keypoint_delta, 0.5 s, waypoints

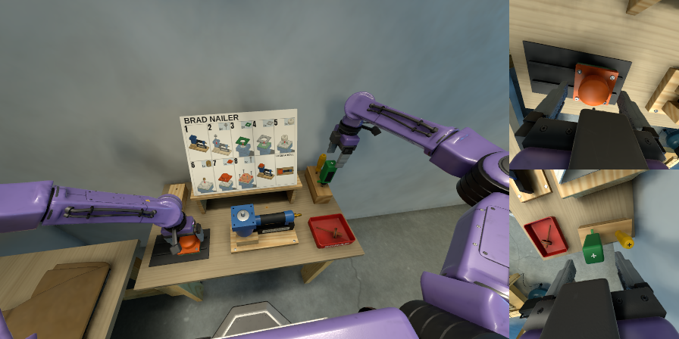R 319 452 500, -1 100 0, -5 0 100, 75. L -254 645 254, 0 100 0, 99 0 13, 94. Base. Camera 1470, 0 72 69, 100 0 0

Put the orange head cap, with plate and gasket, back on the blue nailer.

R500500500 L500538499500500500500500500 B500500500
